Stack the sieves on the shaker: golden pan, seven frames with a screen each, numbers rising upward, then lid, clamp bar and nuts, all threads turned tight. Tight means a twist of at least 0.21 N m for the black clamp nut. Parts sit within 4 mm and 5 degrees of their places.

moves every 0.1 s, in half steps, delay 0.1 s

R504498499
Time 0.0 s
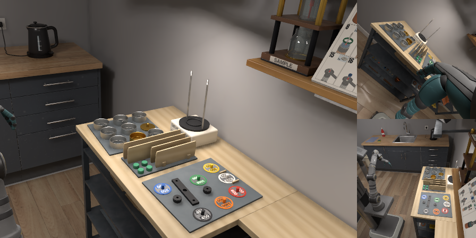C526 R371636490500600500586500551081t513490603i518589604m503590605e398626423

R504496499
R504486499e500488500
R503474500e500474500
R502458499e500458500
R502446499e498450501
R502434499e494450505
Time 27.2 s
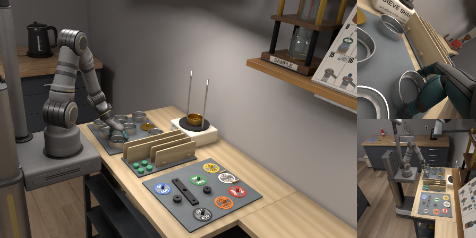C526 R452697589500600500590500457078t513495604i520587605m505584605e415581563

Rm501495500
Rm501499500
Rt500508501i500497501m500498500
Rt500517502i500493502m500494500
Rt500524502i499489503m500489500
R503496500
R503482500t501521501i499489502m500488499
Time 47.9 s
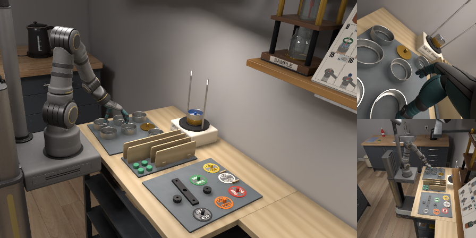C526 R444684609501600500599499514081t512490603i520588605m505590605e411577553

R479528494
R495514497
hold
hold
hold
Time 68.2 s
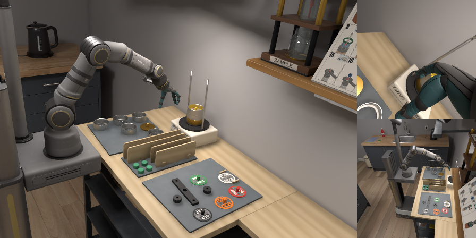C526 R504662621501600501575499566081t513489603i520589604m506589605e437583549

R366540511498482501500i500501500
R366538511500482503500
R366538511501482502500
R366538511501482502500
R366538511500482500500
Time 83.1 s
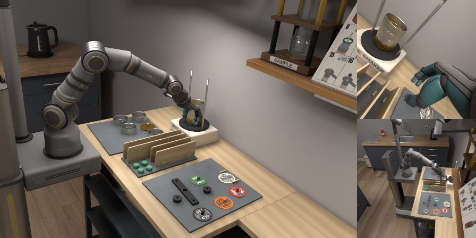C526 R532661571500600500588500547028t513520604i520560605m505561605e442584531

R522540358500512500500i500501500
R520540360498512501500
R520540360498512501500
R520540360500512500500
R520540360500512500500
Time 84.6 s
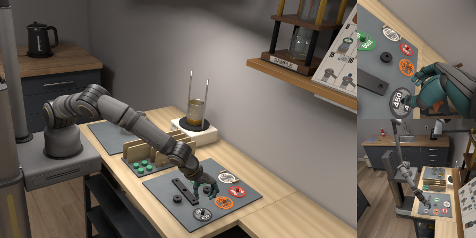C526 R544688485500600501597500523032t512517604i520562605m505562605e449610494

R502514493
hold
hold
hold
hold
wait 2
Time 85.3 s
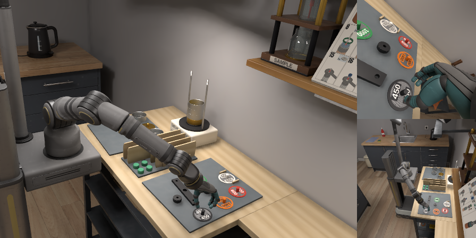C526 R544692482500600500598500522032t512517604i520562605m505562605e450613493

R500500503
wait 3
R500512503t500503500i500497500m500498500
R498526501t500505500i500495500m500496500
R498536501i500495500m500495500
R498538501t500504500i500495500m500496500
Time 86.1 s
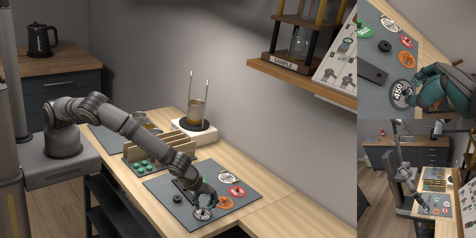C526 R544694482500600500598500522026t513520604i520558605m505559605e450613493

R498528501t500504500i500495500m500495500
Rt500504500i500495500m500496500
Rt500504500i500495500m500495500
Rt500504500i500495500m500495500
Rt500504500i500495500m500495500
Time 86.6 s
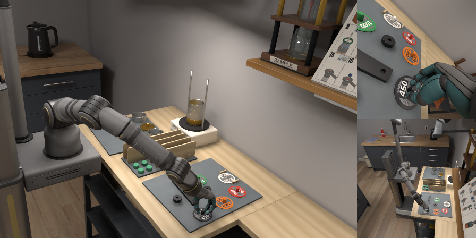C526 R544699482500600500598500522013t513526604i520551605m505552605e451616492

Rt500504500i500495500m500495500
Rt500504500i500494500m500495500
Rt500501500i500496500m500499500
Rt500504499i499498499m500499499
R501498502t501509497i498497498m500497498
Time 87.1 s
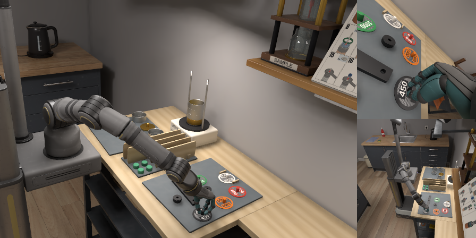C526 R544699482500600500598500522006t513528605i521546606m506548606e451616492

R501486502t501512496i498496497m499495497
R499470508
R497452534500498500500i499494498m499494498
R493442566500494500500
R492440599501492502500
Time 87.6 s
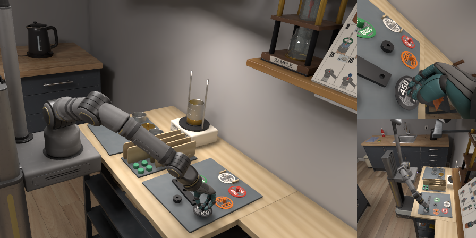C526 R543694485500600500597500522004t513530604i520546605m505547605e450613493

R489444620501490502500
R488446631500490500500
R486450635500490500500
R484450636500488500500
R484452636501488502500
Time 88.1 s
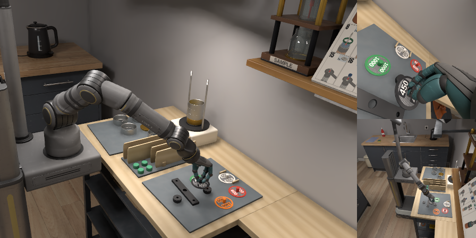C526 R541682510500600500596500529003t513530604i520545605m504547605e448600503

R486452635501488502500
R486452635500490500500
R486452635500490500500
R486452635500490500500
R486452635501488502500
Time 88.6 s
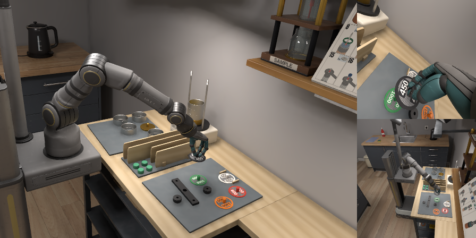C526 R538672538500600500593500536003t513530604i520545605m504547605e446590516

R486452635501488502500
R486454635500490500500
R484454636500490500500
R484452636500490500500
R486452635502488499500
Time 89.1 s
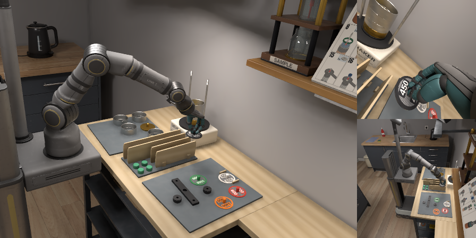C526 R535663566500600500590500544003t513530604i520545605m504547605e444586529

R486454635502488499500
R486454635500488500500e510508546
R487456637500490500500
R490456637500490500500t499510497m500494497
R500460636502490499500
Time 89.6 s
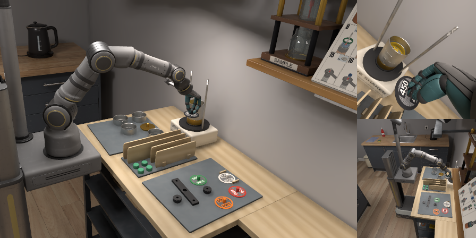C526 R532653595500600500586500551003t513530604i520545605m504547605e445586540

R514462635502492499500
R532474625502492499500
R544486607500494500500
R539506574
R526518541
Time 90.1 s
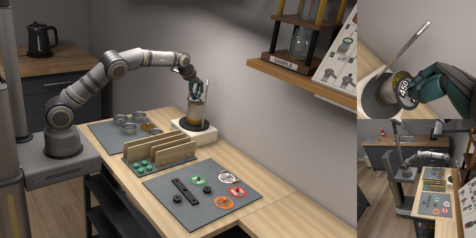C526 R537647621499600500583501556003t512530604i520545605m504547605e454597554

R513516515
hold
hold
hold
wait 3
R500498497
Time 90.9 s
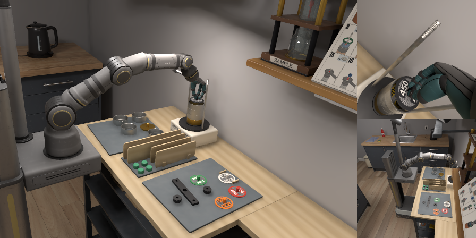C526 R539650624500600500583500556003t512530604i520545605m504547605e457604559

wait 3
R499506498
R499512498
R499520498
R502526499
R502530499
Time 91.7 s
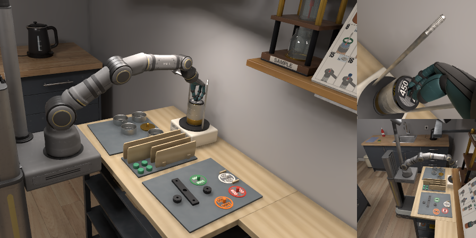C526 R539652624500600500583500556003t512530604i520545605m504547605e457603559

R502530499
R500528500
R500522500
hold
hold
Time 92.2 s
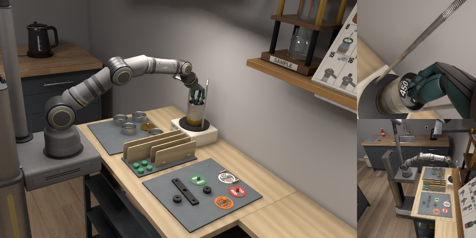C526 R539658624500600500583500556003t512530604i520545605m504547605e458604559

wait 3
R500502500
hold
hold
Rt500505498i499498499m500497498
R500500500t501500500i500501500m500499500
Rt500499500m500501500
R502498499t500499500i500502500m500502500
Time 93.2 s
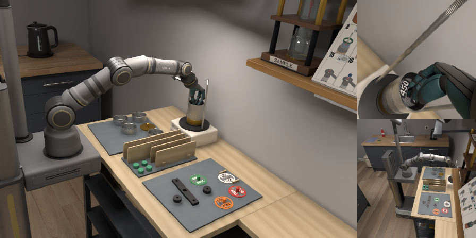C526 R539658624500600500583500556005t512529604i520545605m504547605e458604559

R502494499t500498500i500502500m500503500
R502488499t500498500i500503500m500503500
R500474500t500492500i500511500m500508500
R497462500t500487500i500515500m500513500
R483454496t500484500i500518500m501517500
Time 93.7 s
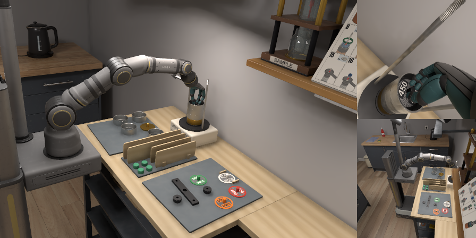C526 R539656624500600500583500556018t512523605i520553605m504554605e457604559

R465456493500502500500t500482500i500518500m501518500
R430472486500506500500t500482500i500518500m501518500
R395494481500508500500t500482499i500518500m500518500
R371518481500508500500t501484498i500516499m500516500
R364536484500508500500
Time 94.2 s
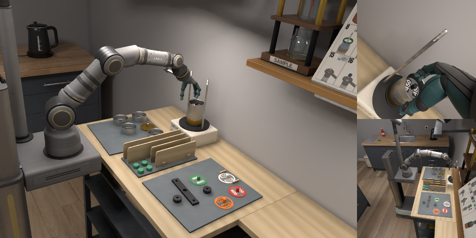C526 R527650622500600500585500553073t512497605i520582606m505582606e450594556

R366552490498508501500t500495499
R370564495500506503500
R371570499500506503500
R374574499500506503500
R374574502498506501500
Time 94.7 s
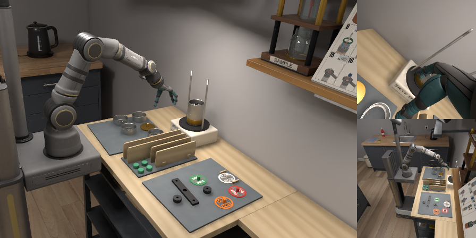C526 R499662621500600501587499549081t513489603i520589604m505589606e432581553

R375574501498506501500
R375574501500506500500
R377576500501506502500e467498517
R381578501501506502500e475504523
R392578502501506502500e483508533
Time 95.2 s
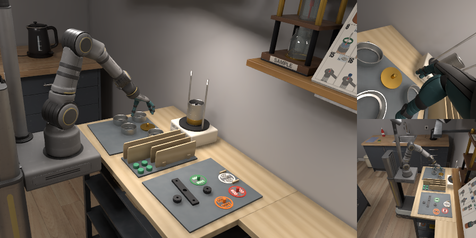C526 R473677622500600500589500545081t513489603i520589604m505589606e421579556

R420570502
R450558500
R479536500
R492518499
hold
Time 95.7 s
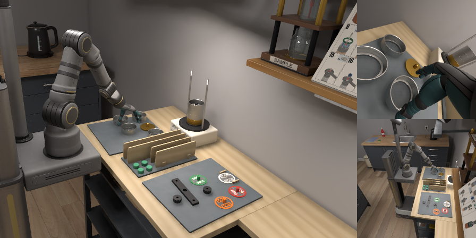C526 R460690622500600500590500543081t513489603i520589604m505589606e419581562

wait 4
R504498499
hold
hold
hold
R503514500500502500500
R503528500
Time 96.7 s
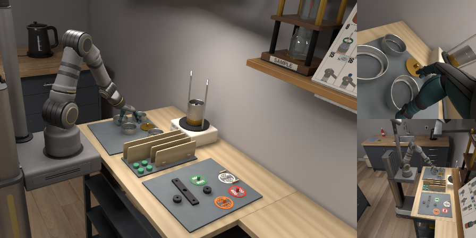C526 R460690622500600500590500543081t513489603i520589604m505589606e419581563

R503542500
R503542500
R502532499
hold
hold
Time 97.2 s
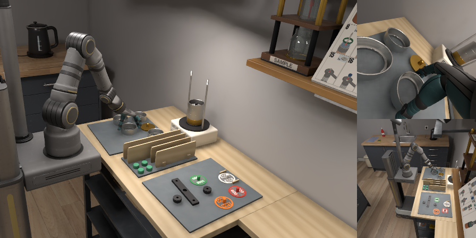C526 R460697622500600500591500542081t513489603i520589604m505589606e421585568

hold
hold
Rt500505501i500495501m500495500
hold
Rt500505501i500494501
Rt500502501i500495500m500496500
